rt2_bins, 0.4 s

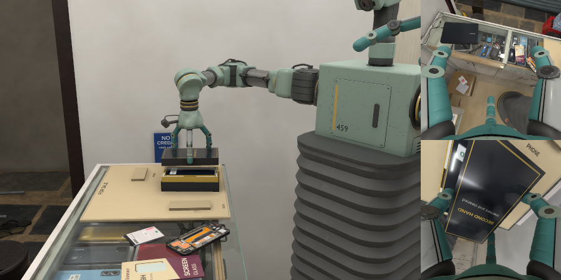R 281 -503 107, -4 -3 -100, -62 -78 5, 120, tips 0 -74 146, 55 33 147, -56 33 147. L 474 296 471, 68 -34 -65, -4 -90 43, 142, tips 0 82 147, 71 -41 147, -71 -41 147. Base. Camera 1065 596 552, -59 -75 -29, -78 62 0

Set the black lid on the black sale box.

0 145 149 121 126 132 125 67 128 128 128 128 128 128 128 128 128 128 128 128 128 128 128 0 128 128 128 128 128 128 128 128 128 128 128 128
